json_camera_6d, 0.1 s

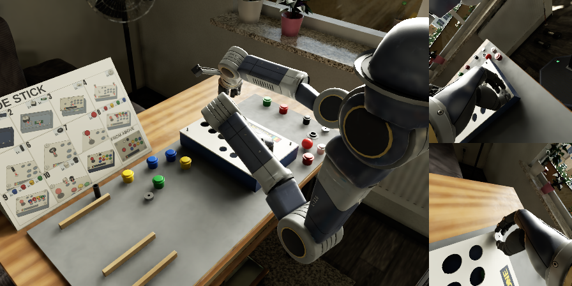R 32 -123 1184, -2 78 62, -1 -62 78, 13, tips 7 32 123, 24 60 125, 6 61 124, -9 40 58, -21 40 53. L 110 64 948, -2 78 62, -81 35 -47, 12, tips 26 -34 123, 23 -62 125, 5 -59 124, -10 -40 58, -21 -41 52. Base. Camera 715, 2 -78 -62
{"right": {"position": [0.032, -0.123, 1.184], "rotation": [-1.000, -0.010, -0.025, -0.013, -0.620, 0.785], "gripper": 0.013, "thumb": [0.007, 0.032, 0.123], "index": [0.024, 0.060, 0.125], "middle": [0.006, 0.061, 0.124], "ring": [-0.009, 0.040, 0.058], "little": [-0.021, 0.040, 0.053]}, "left": {"position": [0.110, 0.064, 0.948], "rotation": [0.591, 0.514, -0.621, -0.806, 0.354, -0.474], "gripper": 0.012, "thumb": [0.026, -0.034, 0.123], "index": [0.023, -0.062, 0.125], "middle": [0.005, -0.059, 0.124], "ring": [-0.010, -0.040, 0.058], "little": [-0.021, -0.041, 0.052]}, "base": [0.000, 0.000, 0.000]}

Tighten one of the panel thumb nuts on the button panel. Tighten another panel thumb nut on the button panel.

{"right": {"position": [0.032, -0.123, 1.183], "rotation": [-1.000, -0.027, 0.004, 0.020, -0.620, 0.784], "gripper": 0.001, "thumb": [0.022, 0.053, 0.116], "index": [0.022, 0.050, 0.121], "middle": [0.006, 0.051, 0.119], "ring": [-0.010, 0.041, 0.057], "little": [-0.021, 0.041, 0.052]}, "left": {"position": [0.110, 0.063, 0.948], "rotation": [0.566, 0.520, -0.640, -0.824, 0.333, -0.458], "gripper": 0.000, "thumb": [0.009, -0.049, 0.117], "index": [0.022, -0.051, 0.122], "middle": [0.006, -0.054, 0.121], "ring": [-0.010, -0.041, 0.057], "little": [-0.021, -0.041, 0.052]}, "base": [0.000, 0.000, 0.000]}
